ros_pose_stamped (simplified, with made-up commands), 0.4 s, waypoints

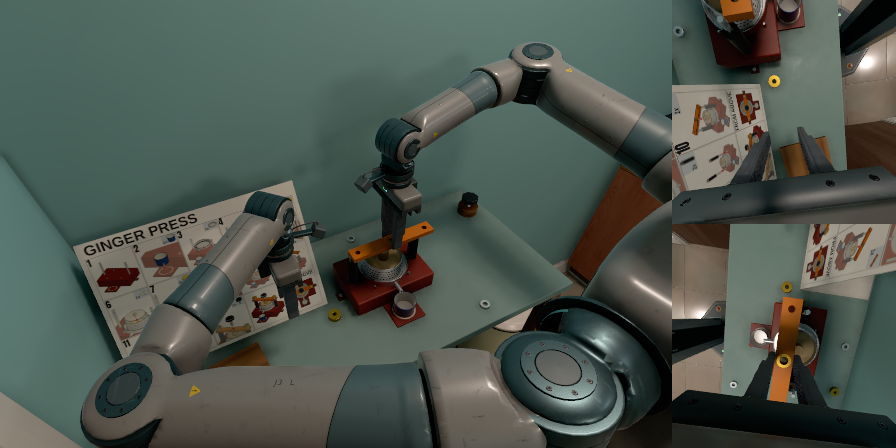R 524 46 194, -1 0 -100, 99 -16 -1, 33. L 541 321 145, 0 0 -100, -99 16 0, 50. Base. Camera 52 491 841, 62 -39 -68, -56 -83 -4
right_pose: {position: {x: 0.5241, y: 0.0460, z: 0.1943}, orientation: {x: -0.762, y: -0.647, z: 0.002, w: 0.002}}
right_gripper: {position: 0.0327}
left_pose: {position: {x: 0.5414, y: 0.3214, z: 0.1452}, orientation: {x: 0.649, y: -0.761, z: 0.001, w: 0.000}}
left_gripper: {position: 0.0497}
base: {forward: 0.0000, left: 0.0000, turn_left: 0.000}

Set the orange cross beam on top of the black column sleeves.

right_pose: {position: {x: 0.5285, y: 0.0454, z: 0.1943}, orientation: {x: -0.762, y: -0.648, z: 0.001, w: -0.001}}
right_gripper: {position: 0.0277}
left_pose: {position: {x: 0.5405, y: 0.3213, z: 0.1447}, orientation: {x: 0.646, y: -0.764, z: -0.001, w: -0.002}}
base: {forward: 0.0001, left: 0.0001, turn_left: 0.000}
